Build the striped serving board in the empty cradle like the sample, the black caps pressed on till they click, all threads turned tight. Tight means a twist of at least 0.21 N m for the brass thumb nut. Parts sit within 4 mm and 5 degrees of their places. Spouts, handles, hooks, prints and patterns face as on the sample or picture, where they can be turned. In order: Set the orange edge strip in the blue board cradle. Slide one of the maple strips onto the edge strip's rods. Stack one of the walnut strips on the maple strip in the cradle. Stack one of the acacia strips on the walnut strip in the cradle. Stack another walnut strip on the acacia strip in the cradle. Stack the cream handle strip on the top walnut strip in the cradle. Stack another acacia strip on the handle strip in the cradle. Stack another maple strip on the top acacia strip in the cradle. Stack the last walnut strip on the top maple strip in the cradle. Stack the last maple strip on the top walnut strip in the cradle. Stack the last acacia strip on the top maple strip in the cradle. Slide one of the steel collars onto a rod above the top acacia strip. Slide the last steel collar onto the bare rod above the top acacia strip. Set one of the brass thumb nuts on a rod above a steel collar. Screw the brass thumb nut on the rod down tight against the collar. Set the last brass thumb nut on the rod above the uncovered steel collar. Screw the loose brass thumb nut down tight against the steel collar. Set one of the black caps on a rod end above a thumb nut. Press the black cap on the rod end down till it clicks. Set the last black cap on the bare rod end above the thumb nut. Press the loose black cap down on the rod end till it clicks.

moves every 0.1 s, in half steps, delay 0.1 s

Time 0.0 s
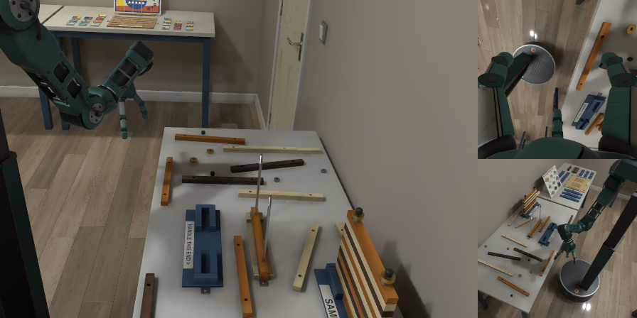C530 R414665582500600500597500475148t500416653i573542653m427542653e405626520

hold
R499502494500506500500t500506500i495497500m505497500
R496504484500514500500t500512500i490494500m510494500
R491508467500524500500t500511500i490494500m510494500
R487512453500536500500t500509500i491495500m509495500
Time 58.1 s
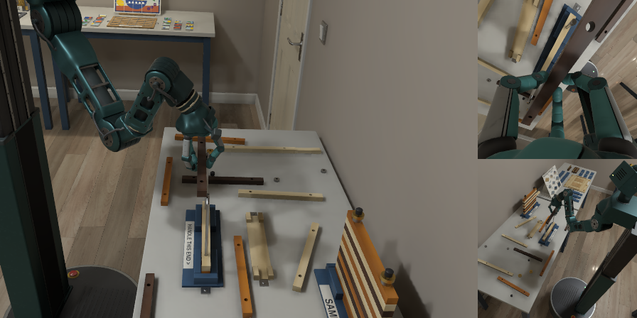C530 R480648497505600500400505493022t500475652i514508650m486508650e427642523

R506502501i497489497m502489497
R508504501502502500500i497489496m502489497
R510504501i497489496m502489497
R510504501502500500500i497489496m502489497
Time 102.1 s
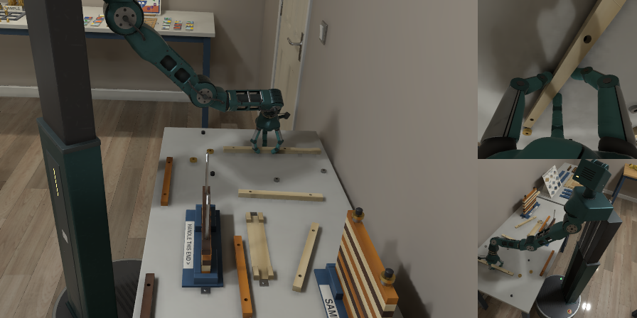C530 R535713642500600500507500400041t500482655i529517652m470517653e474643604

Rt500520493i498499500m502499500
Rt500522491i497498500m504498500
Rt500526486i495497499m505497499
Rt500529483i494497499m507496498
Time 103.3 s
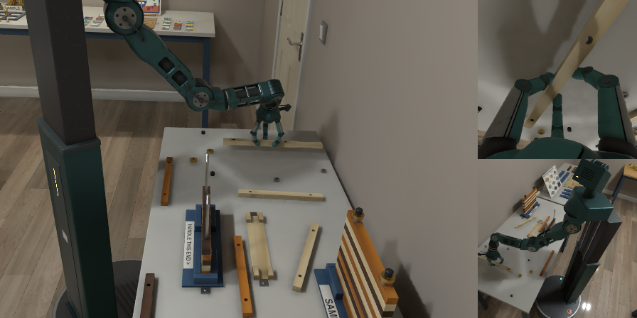C530 R534702638501600500503500400040t500485656i530517653m470517653e472645602

R472482404500524502500
R467488389498528500500
R464494387498528500500
R467496395500526500500
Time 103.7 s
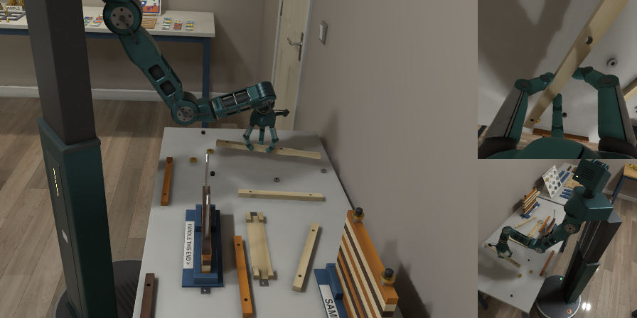C530 R526698614500600500482500402040t500485656i530517653m470517653e459656590

R473498412500522500500
R479498430498516502500
R485500451498512502500
R491500469498508500500
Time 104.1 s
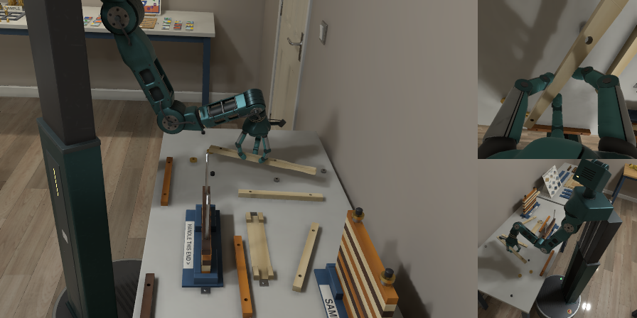C530 R521698599499600501470500405040t500485656i530517653m470517653e453658585

R497500486
hold
hold
hold
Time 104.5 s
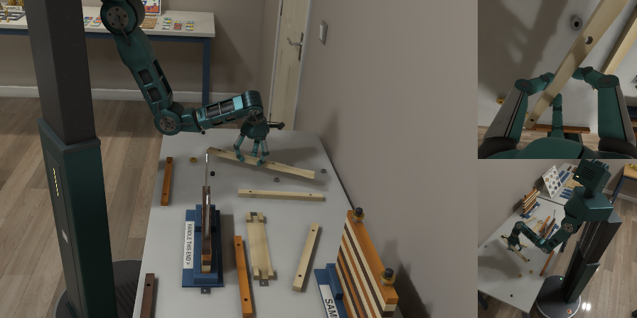C530 R521698596500600500468500405040t500485656i530517653m470517653e452659583

hold
R500498500
R500490500e500492500
R500476500e500476500
R500462500e500462500
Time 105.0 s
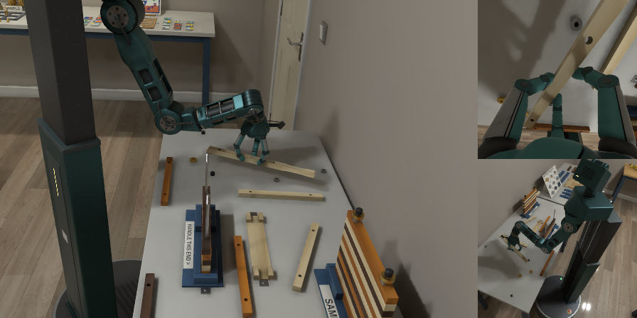C530 R521696596500600500468500405040t500485656i530517653m470517653e452657583

R500450500e502456500
R498446500e502456500
R498450500e502458500
R500460500e500460500
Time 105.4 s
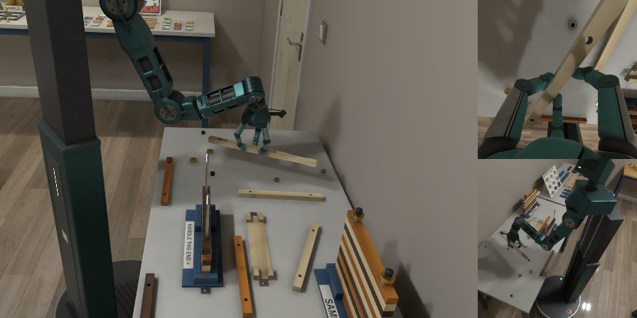C530 R520686596500600500468500405040t500485656i530517653m470517653e452649583

R502462500e500460500
R500460500e500460500
R500460500e500460500
R500466500e498460500
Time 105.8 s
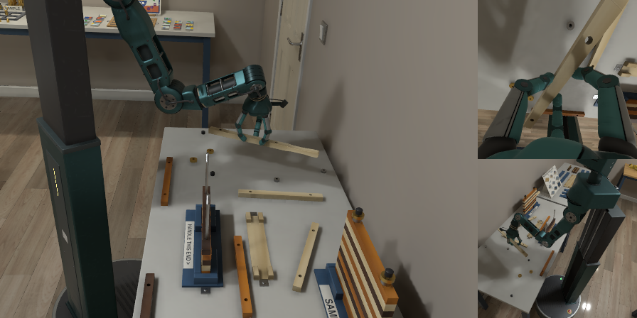C530 R521676596500600500468500405040t500485656i530517653m470517653e452638583

R500480500e496468500
hold
hold
hold
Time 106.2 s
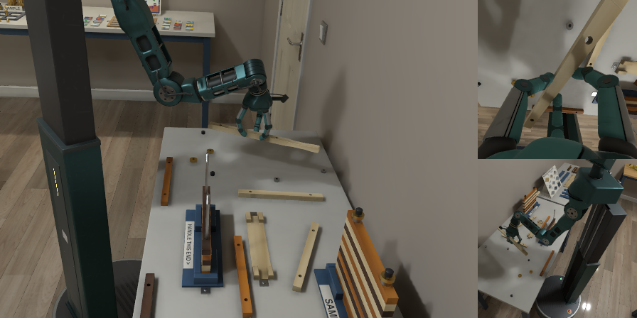C530 R521673596500600500468500405040t500485656i530517653m470517653e452634583

hold
hold
R495494486500506500500
R489488469500512500500
R483480447500520500500
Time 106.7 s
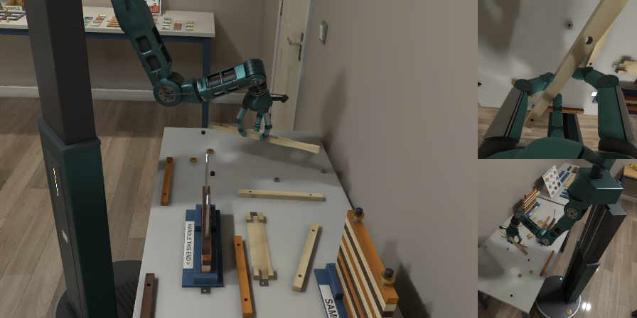C530 R520673595499600500466500406040t500485656i530517653m470517653e452634583

R475474430500528500500
R471466412500534500500
R468462401500538500500
R465462395498540500500
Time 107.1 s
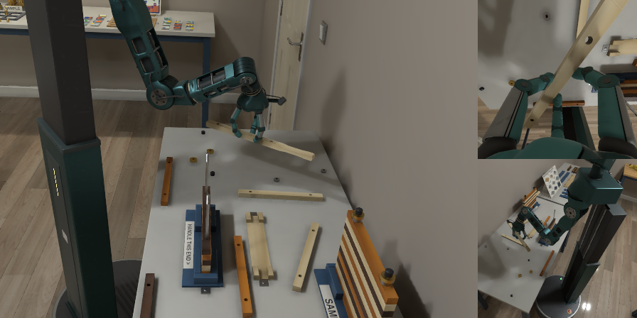C530 R515667580500600501448500415040t500485656i530517653m470517653e447636579

R465462395498542500500
R465460395498542500500
R465460395498540498500
R465460395500540500500
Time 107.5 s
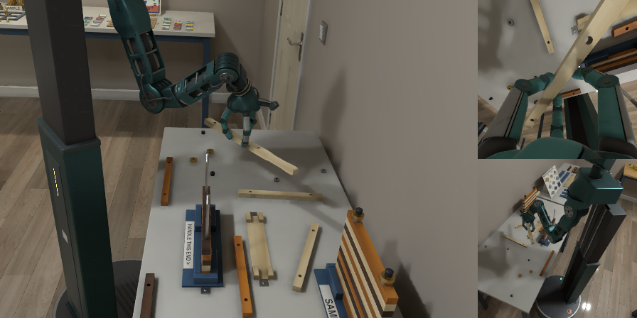C530 R507659557500600500424501435040t500485656i530517653m470517653e444636572

R465460393500540500500
R465462393498538498500
R463464395498536498500
R461466395498534498500
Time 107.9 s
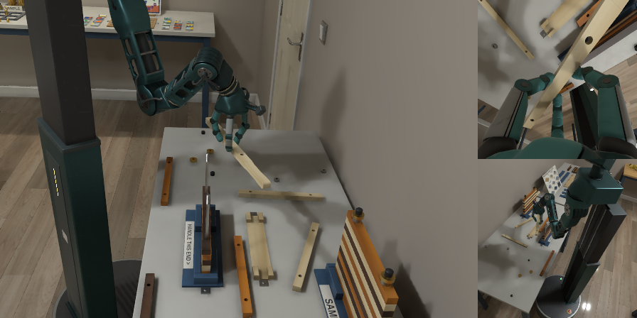C530 R499651533502600500408502461040t500485656i530517653m470517653e444634562

R461468395498532496500
R462472401498528498500
R463476409498522500500
R466484423500514502500
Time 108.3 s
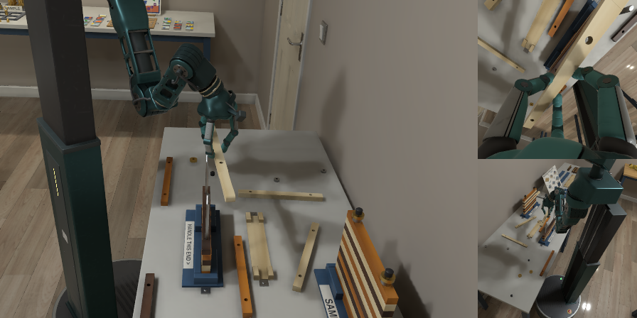C530 R490644511504600499401504484040t500485656i530517653m470517653e443629550

R472494439500510504500
R480510458500506504500
R487522473498502504500
R495526486498502504500
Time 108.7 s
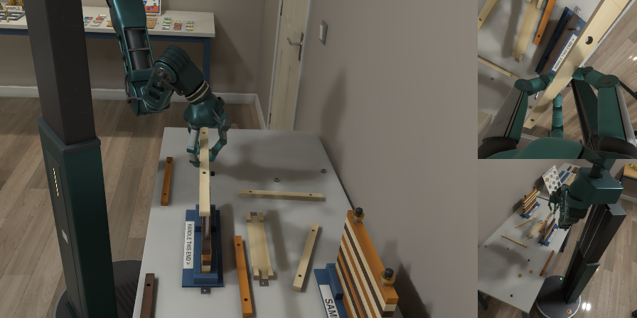C530 R483644496501600501400501493040t500485656i530517653m470517653e441625542

R500524498
R500514502
hold
hold
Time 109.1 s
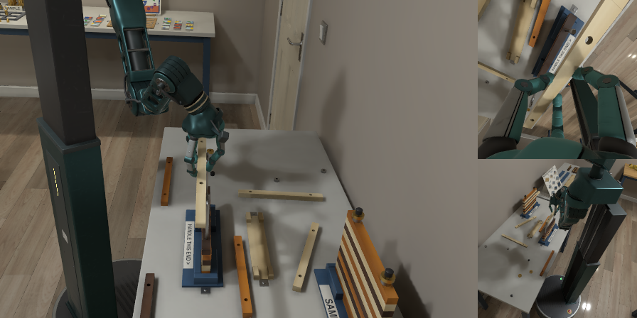C530 R483648495500600500400500494040t500485656i530517653m470517653e441626543

hold
R504500502
R508502501500500498500
R510504501
R510504503498500498500
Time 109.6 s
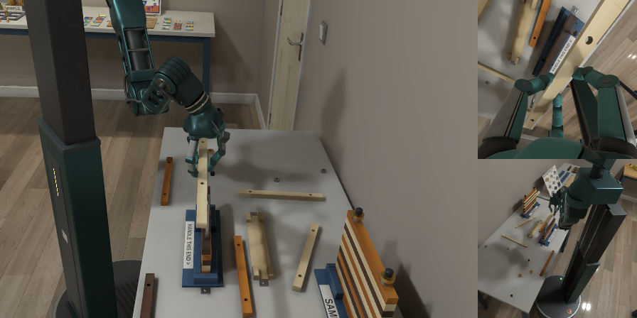C530 R484648495501600500400501494040t500485656i530517653m470517653e441626543

R510502503498500498500
R510502501
R510504501500500498500
R506506501
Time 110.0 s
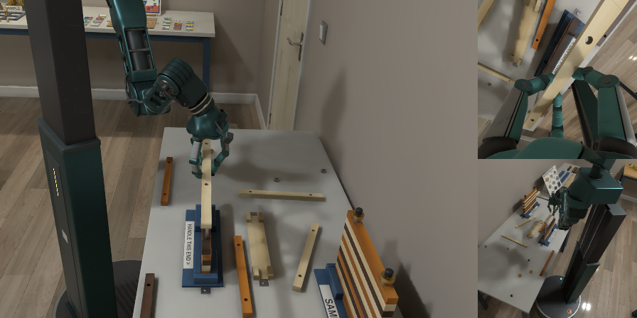C530 R486649495501600499400501494040t500485656i530517653m470517653e441626544

R502508500
R500510500
R500510500
R500510500
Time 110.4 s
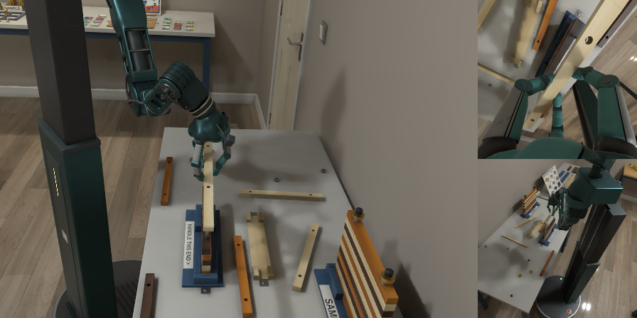C530 R487651495502600499400502494040t500485656i530517653m470517653e441627545

R500510502
R498510502
R500508500
R500504500
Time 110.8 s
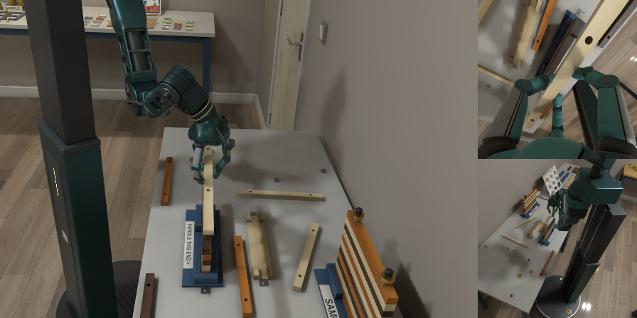C530 R487653495502600499400502494040t500485656i530517653m470517653e441628545

hold
hold
R500516500
R500538500
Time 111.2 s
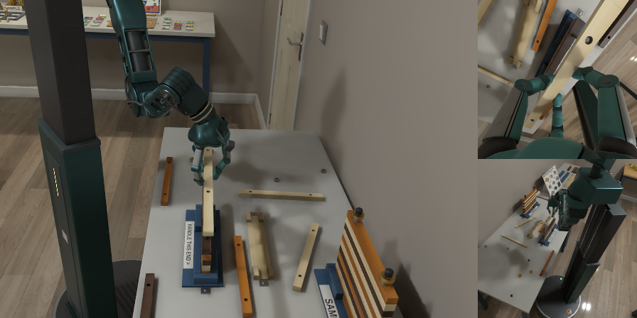C530 R487654495502600499400502494040t500485656i530517653m470517653e441628546

R500562500
R500580500498500498500
R500586500
R498582500
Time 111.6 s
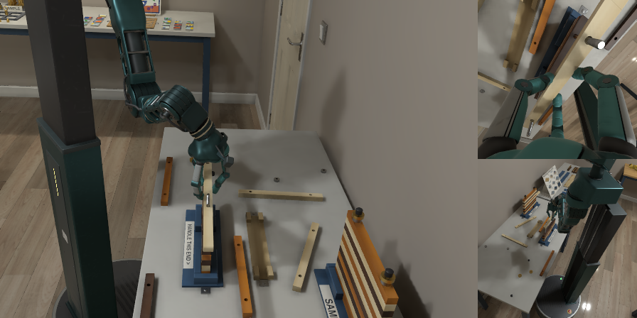C530 R487669495503600499400503493040t500485656i530517653m470517653e438631551

R500566500
R500550502
R500534500
R500522500
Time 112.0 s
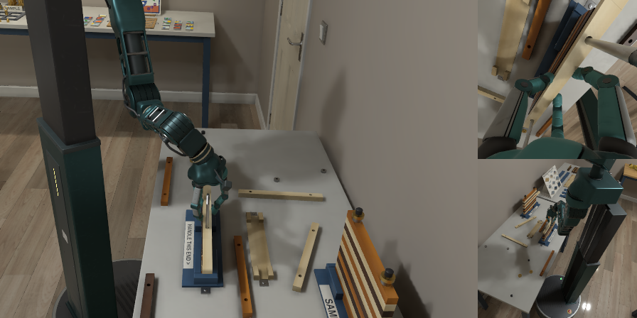C530 R487682495503600499400503494040t500485656i530517653m470517653e437632552

R500510500
hold
hold
R500500500500500500500t500505498i499499500m501499500
Rt500502499
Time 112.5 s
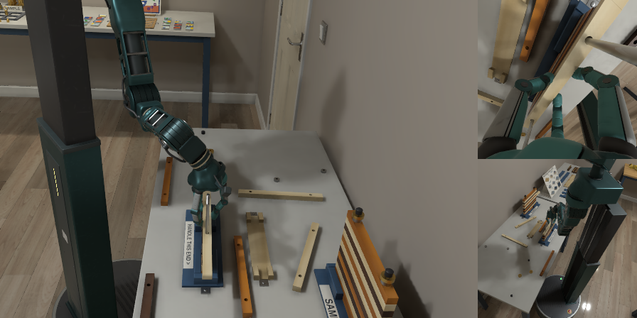C530 R487685495503600498400503494040t500485656i530517653m470517653e437632553

Rt500500499i501500500m499500500
Rt500500499i501501500m499501500
Rt500500499i502501500m498501500
Rt500499500i503502500m497502500
Rt500496499i505503500m494503500
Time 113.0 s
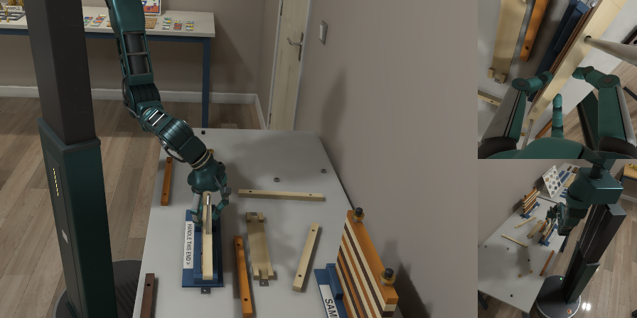C530 R487685495503600498400503494045t500481656i532518653m468518653e437632553

Rt500486497i510506499m489506500
Rt500478497i513508499m484509499
Ri510506500m489506500
Rt500491499i504502500m496502500
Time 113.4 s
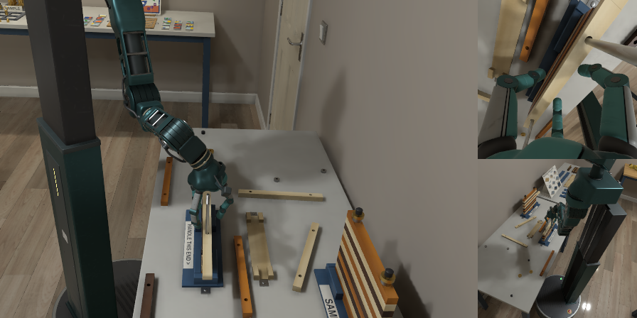C530 R487685495503600498400503494078t500462653i544525653m454526652e437632553

Ri499499500m502499500
Ri497498500m504498500
Ri496498500m505497500
Ri496497500m505497500
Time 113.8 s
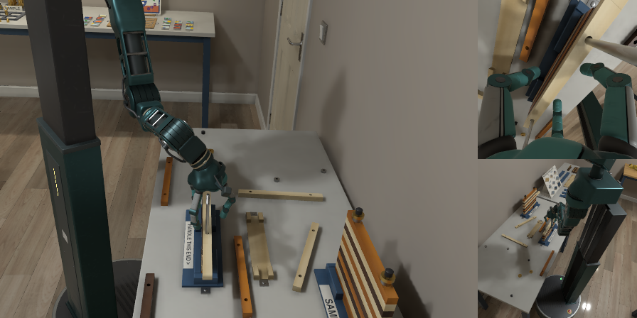C530 R487685495503600498400503494077t500460653i543525653m456525653e437632553

Ri495497500m504497500
Ri495497500m504498500
Ri496497500m504498500
Ri497498500m504498500
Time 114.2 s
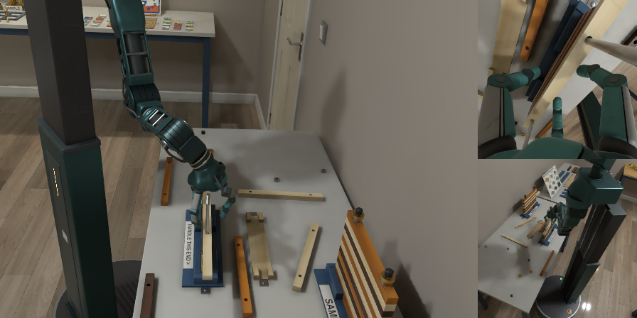C530 R487685495503600498400503494069t500460653i538522653m461523653e437632553

Rm504498500
R500496500
R500484500
R498470502
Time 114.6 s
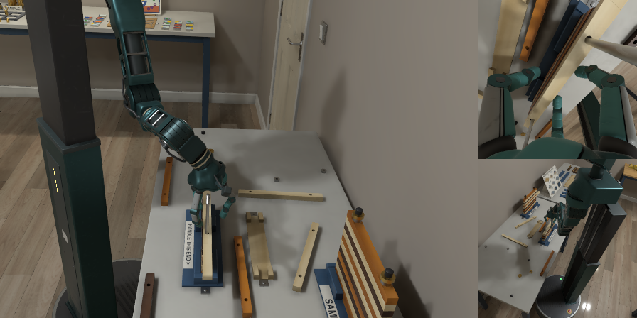C530 R487684495503600498400503494065t500460652i536521653m465520653e437632553

R494460505
R485458512502502500500
R468468525502506500500
R452482539500508502500
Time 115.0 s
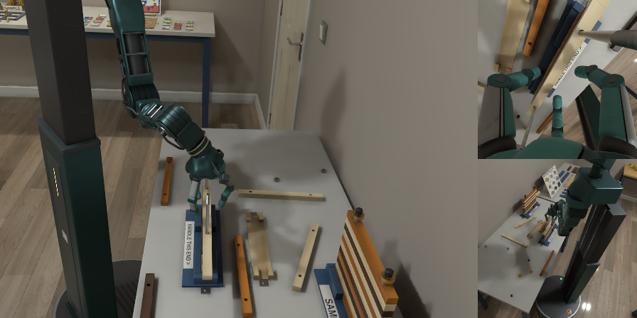C530 R484675498503600499400503496064t500460652i536521653m465520653e435634555

R433494555502510502500
R421504568502510500500
R418512579502510500500
R422516586502510502500
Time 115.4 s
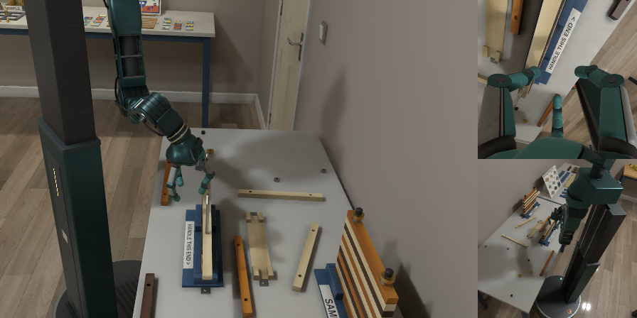C530 R470675510503600499400503502064t500460652i536521653m465520653e427638566

R435520597
R446522604500500504500
R459524609500496504500
R467526610500494502500
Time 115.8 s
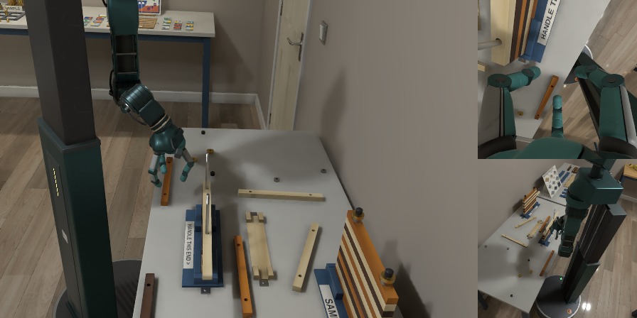C530 R456680532502600499400502505064t500460652i536521653m465520653e417641590

R473528611500492502500
R475528613500492502500
R477530611502492502500
R480532605502492500500
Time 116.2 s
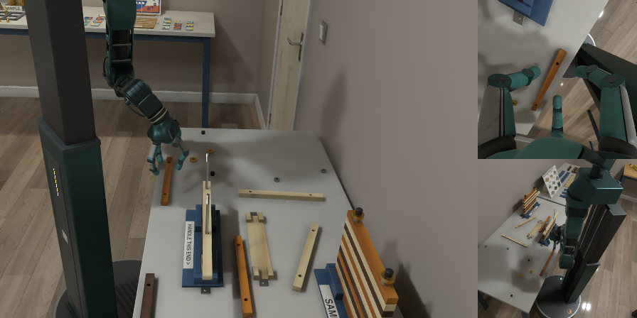C530 R450686557500600499400500499064t500460652i536521653m465520653e406635614

R485534588500492500500
R487536570500494500500
R491540545502496500500
R495544527
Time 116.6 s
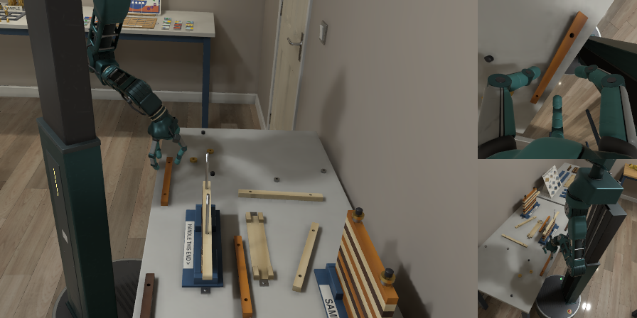C530 R447693575500600500400500494064t500460652i536521653m465520653e387626623

R499538512
R500526504
R502514502
hold
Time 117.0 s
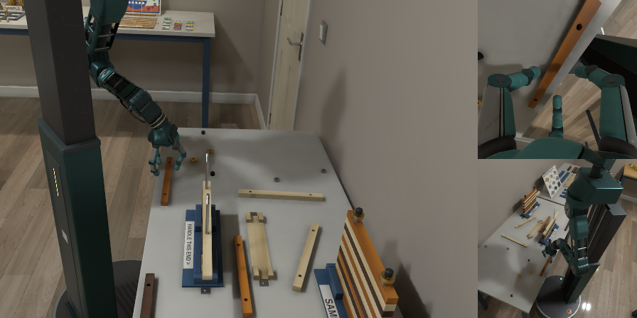C530 R447701577500600500400500494064t500460652i536521653m465520653e383625620

hold
hold
R500512498t500505500i495497500m505497500
R500526498500498500500
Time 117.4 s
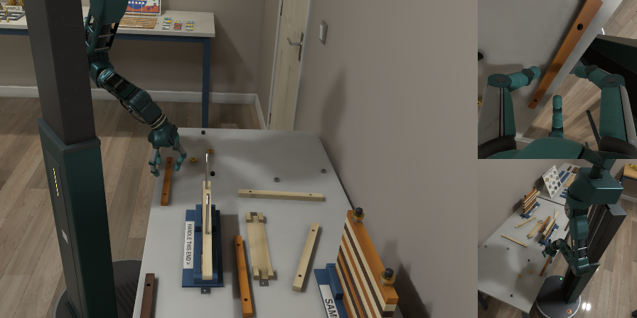C530 R447701577500600500400500494064t500460652i535520653m465520653e383625620

R500536500t500505500i495497500m505497500
R500538500t500503499i496498499m504498499
R500534500t500509497i488493496m511493496
R500526500t500502500i497498499m503498499
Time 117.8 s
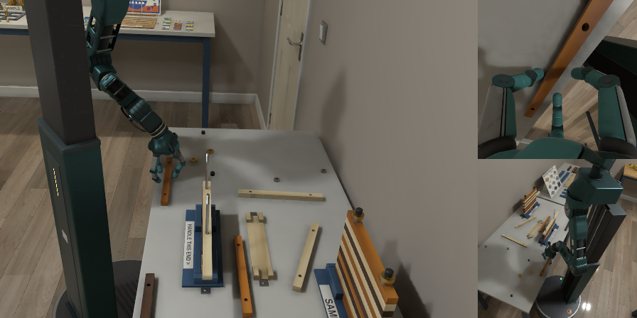C530 R447709577500600500400500493051t500466652i529517652m471517652e385627619

R500520500t500505499i493496498m507496498
R500516500t500496502i505503502m495503502
Rt500497501
R500502500
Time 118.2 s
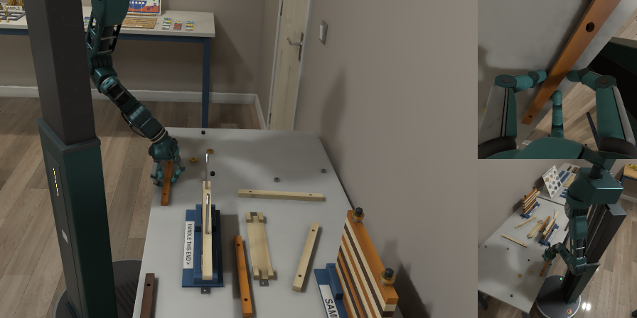C530 R447713577500600500400500493042t500469652i525514651m475514651e386628618

hold
R500500500
Rt500502500i498499500m502499500
Rt500508500i493496500m507496500
Rt500512500i490494500m510494500
Rt500512500i490494500m510494500
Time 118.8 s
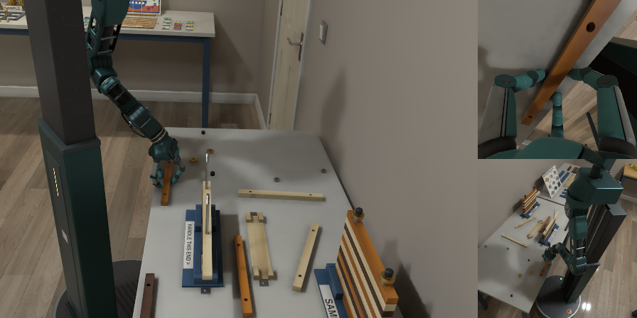C530 R447713577500600500400500493044t500469652i527515653m474515652e386628618

Rt500503500i498499500m502499500
Rt500502498i496498497m504498497
Rt500508495i489493493m511494493
Rt500514493i483490491m516491491
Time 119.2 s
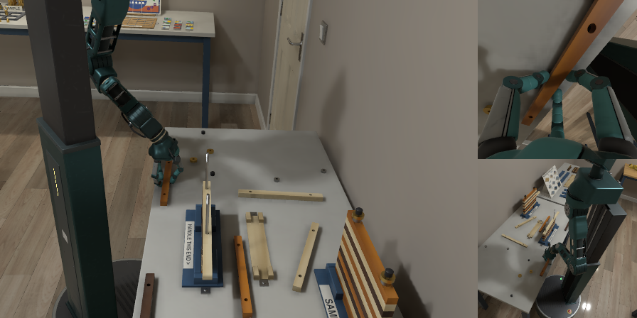C530 R447713577500600500400500493030t500476652i520511652m481511652e386628618

R500498500i487492493m513492493
R500484500t500516493i487492493m513492493
R502466498m512493494
R505446485
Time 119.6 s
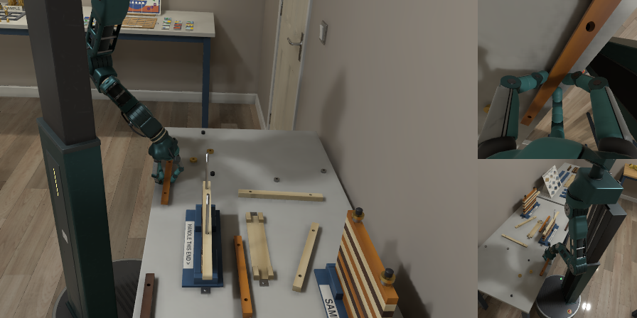C530 R447712577500600500400500493022t500475652i514508649m486508649e386628618

R507430469500502500500i489494494
R513422446500504498500
R521418426
R523420413500502500500
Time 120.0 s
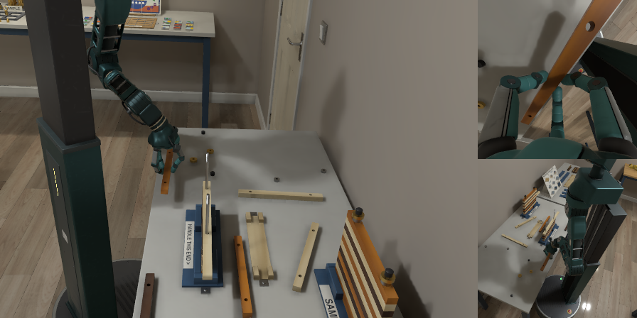C530 R448698570501600500400501494021t500474652i513508649m487508649e393628623

R523422409502504500500
R523422407502504498500
R525424407500504498500
R527428409500504498500
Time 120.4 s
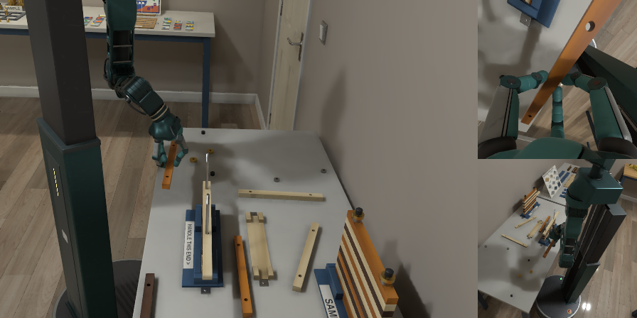C530 R453680551503600500400503497021t500474652i513508649m487508649e409637609

R531428408
R537430410500502498500
R543432409500502496500t500517493i491493495m510493494
R549436409499500494500
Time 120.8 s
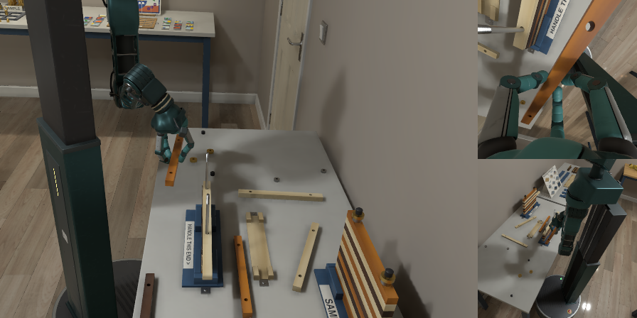C530 R460664530504600500400504499021t500474652i513508649m487508649e420641583

R553438412499498494500
R554442420498498496500i489494494
R553446426498496498500
R544456437500494500500
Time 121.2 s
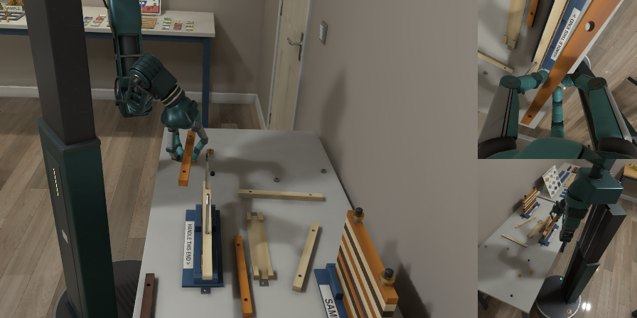C530 R471650511507600499400507498021t500474652i513508649m487508649e430636559

R535468448500494502500
R526492461500496502500
R517510474500496502500
R509520487
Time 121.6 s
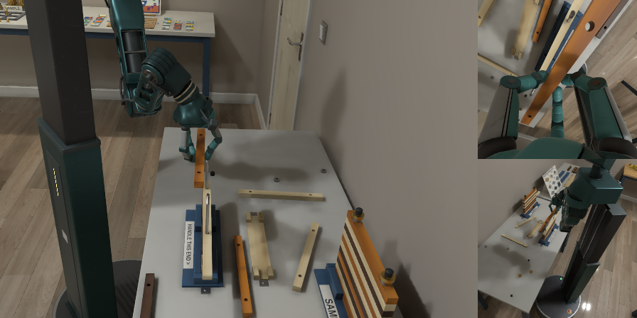C530 R479644499506600501400506494020t500474652i513507649m487507649e437628545

R502522496
R498516502
hold
hold
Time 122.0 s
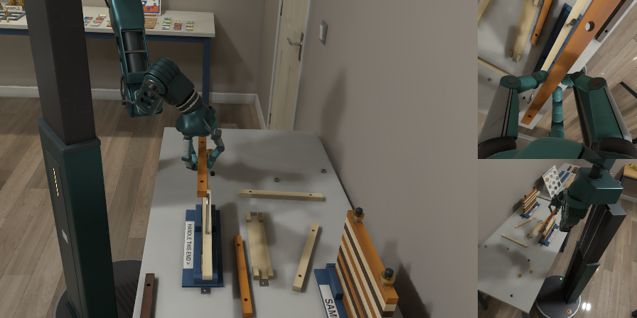C530 R480648497505600501400505493020t500474652i513507649m487507649e437629545

hold
R502500500
R506502501
R510504501502500498500
R510504501
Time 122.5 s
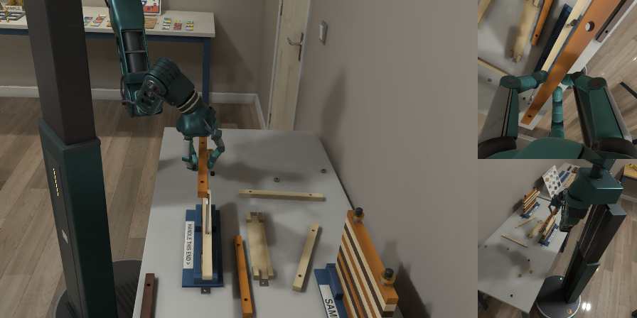C530 R481649497506600500400506493020t500474652i513507649m487507649e437629546

R510504501502500498500
R510504501502500498500
R508504501502500498500
R506506501
